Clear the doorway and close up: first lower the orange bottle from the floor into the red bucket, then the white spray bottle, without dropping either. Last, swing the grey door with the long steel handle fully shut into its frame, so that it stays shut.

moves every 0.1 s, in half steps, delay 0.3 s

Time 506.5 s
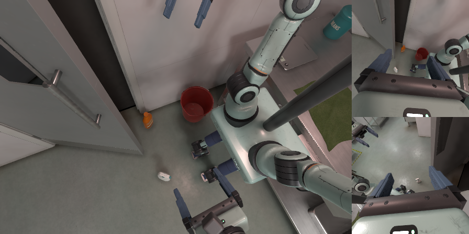C570 R508602363465556425416516551094e593592376 L518618252470562573589491544094e606589234

hold
R500504500 L500504500
R500514500e499508494 L501514502e501514502
R501526502e497518490 L503526501e501528502
R503540501e497534488 L503540501e499546503
R503550501500500500500e498542492 L503550501e499556503
R502560499e501548493 L500562500e498558501
R497562499e500548496 L497562499e498556501
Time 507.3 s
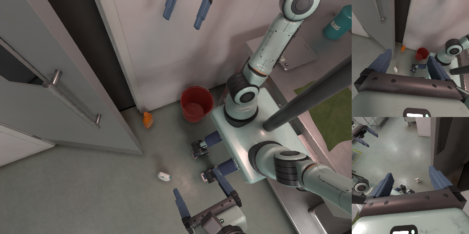C570 R508604363465556425416516551094e593593376 L517620252470562573589491544094e606591234

R497556499e500546496 L497558499e498554501
R500552500e498546496 L500550500e498552501
R500552500e500546496 L500550500e498552501
R500552500e500546496 L500552500e498552501
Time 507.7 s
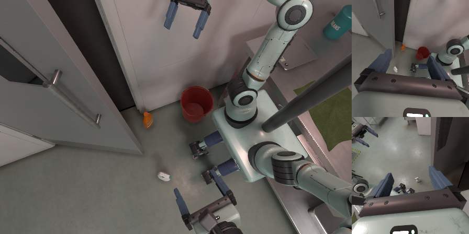C570 R508614363465556425416516551094e593600374 L518630252470562573589491544094e606601234

R497554499e498546496 L497554499e498552501
R497554499e498548496 L497554499e499552498
R499554498e498548496 L500552500e499552498
R500552500e498548496 L500552500e500552500
